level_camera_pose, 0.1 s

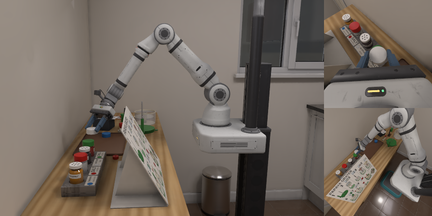R -319 355 1310, -39 67 -64, -85 1 53, 51. Base. Camera 513, 0 19 98, 100 -1 0
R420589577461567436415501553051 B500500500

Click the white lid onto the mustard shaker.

R420586564470567432409501542042
